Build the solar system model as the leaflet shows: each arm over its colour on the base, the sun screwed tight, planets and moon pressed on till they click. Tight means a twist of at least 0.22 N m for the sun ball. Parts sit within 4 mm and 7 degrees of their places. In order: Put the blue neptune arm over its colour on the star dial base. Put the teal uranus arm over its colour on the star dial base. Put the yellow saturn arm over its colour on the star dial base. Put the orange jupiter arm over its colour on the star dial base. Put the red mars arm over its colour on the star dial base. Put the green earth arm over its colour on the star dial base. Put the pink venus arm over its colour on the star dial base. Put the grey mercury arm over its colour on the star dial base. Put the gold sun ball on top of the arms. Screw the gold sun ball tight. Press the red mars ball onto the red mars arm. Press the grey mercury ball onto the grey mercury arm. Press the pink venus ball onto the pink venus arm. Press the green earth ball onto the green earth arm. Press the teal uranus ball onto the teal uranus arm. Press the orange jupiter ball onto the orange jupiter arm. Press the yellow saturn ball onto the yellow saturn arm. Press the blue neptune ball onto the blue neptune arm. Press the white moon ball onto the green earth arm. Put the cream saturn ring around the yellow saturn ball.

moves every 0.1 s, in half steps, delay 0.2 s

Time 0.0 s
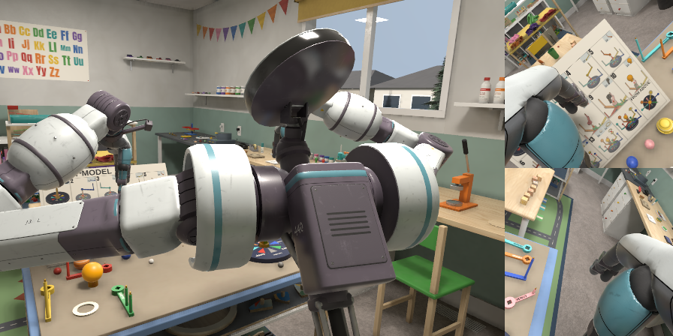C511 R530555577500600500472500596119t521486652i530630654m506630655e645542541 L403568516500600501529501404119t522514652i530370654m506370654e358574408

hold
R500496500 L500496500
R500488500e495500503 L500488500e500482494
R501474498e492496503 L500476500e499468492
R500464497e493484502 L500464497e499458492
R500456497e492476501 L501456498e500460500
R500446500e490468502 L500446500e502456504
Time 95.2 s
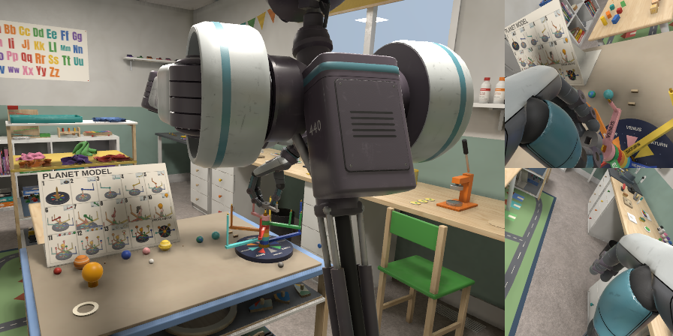C511 R569547644500600500471500596119t521486652i530630654m506630655e647517531 L514590545500600498597500475022t522465653i534424655m509421654e437501516

L500528500t501480494m499512495
L500520500
L500512500i498507498
hold
Lt501478494i498508498m499513495
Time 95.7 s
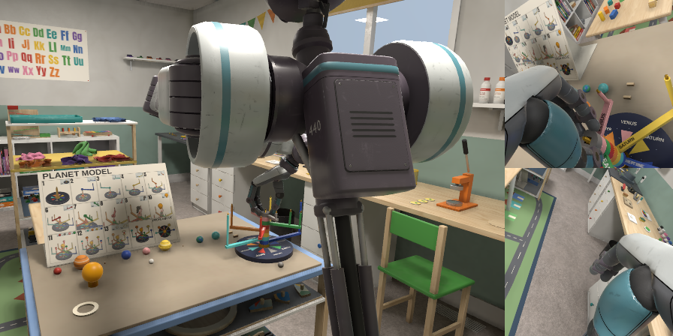C511 R569547644500600500471500596119t521486652i530630654m506630655e646517531 L514596545500600498597499474022t522465653i534424654m509421654e437505516

Lt501476493i498510497m499515494
Lt501480494i499508497m500512495
Lt500493498i500503499m500504498
Lt500501500i500499500m501500500
Lm500499500
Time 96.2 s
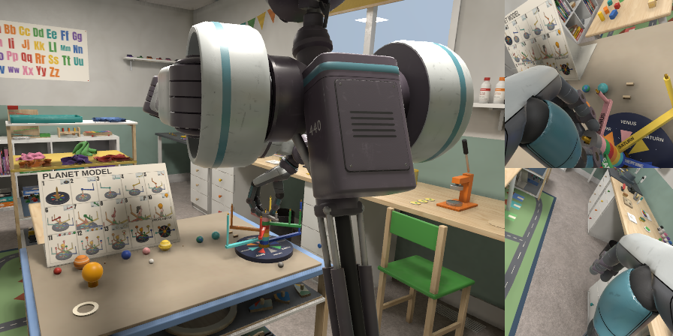C511 R569547644500600500471500596119t521486652i530630654m506630655e647517531 L514596545500600498597499474022t522465653i534424654m509421654e437505516

Lt500501500i500499500m500499500
Li500499500m500499500
Lt500503500i500496500m500497500
Lt500507500i500490500m500493500
Lm500493500
Lt500503500i500494500m500496500
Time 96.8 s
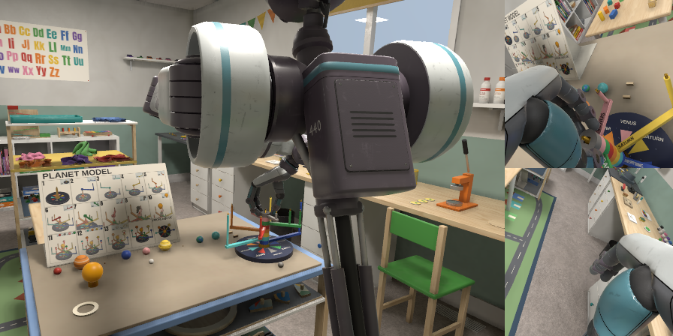C511 R569547644500600500471500596119t521486652i530630654m506630655e647517531 L514597545500600498597499474032t522469653i534418654m509416654e437505516

L500496500t500499500i500499500
L500474500
L494452498t500501500i500498500m500499500
L466446481500502497500t500505500i500494500m500495500e455460482
L429454463497502495500t500509500i500491500m500492500e422444465
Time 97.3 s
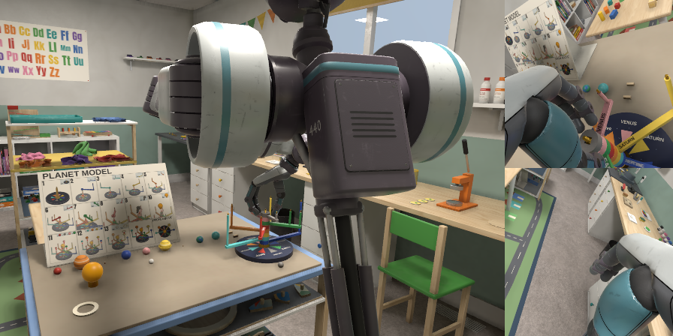C511 R569547645500600500471500596119t521486652i530630654m506630655e647517531 L514593545500600498597499474039t522472653i534413654m509412655e436503515

L398470447494504492500t500510500i500490500m500490500e389450445
L383484440492504491500e372468428
L377496435492504491500e366484414
L377494437495504490500e369486401
L379496436494504492500e374490389
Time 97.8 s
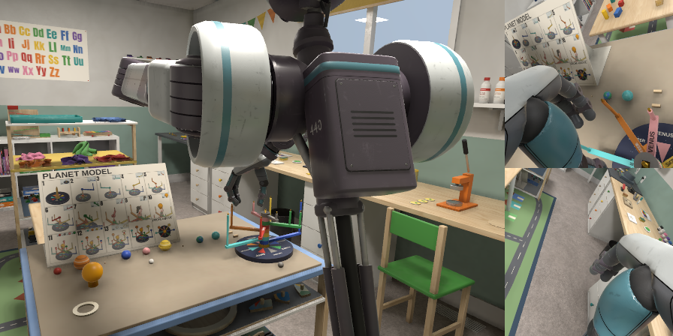C511 R569547644500600500471500596119t521486652i530630654m506630655e646517531 L489584532507600494595491471061t522483653i534401655m509401655e408493500

L379496436494504492500e380492376
L379500436492504491500e387496364
L379508436492504491500e393502354
L380510437495502490500e404508342
L380514437495502490500e416510334
